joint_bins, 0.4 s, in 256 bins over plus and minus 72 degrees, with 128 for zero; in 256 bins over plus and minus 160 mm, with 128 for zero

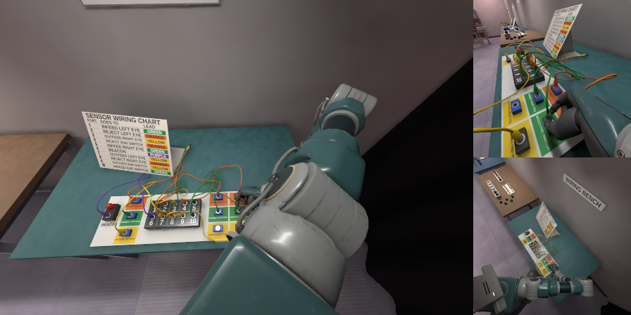R joints 22 84 -106 112 83 35 19, 218 -246 54, 4 63 -77, 100 -8 -1, 2, tips 15 34 124, 16 57 126, 7 45 63, -10 43 56, -22 42 51. Torso joints 901. Base. Head -53 55. Camera 93 -62 752, 35 -46 -82, -80 -61 0

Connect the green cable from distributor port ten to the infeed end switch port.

128 131 129 131 129 127 126 0 128 128 128 128 128 128 128 128 128 128 128 128 128 128 128 128 128 128 128 128 128
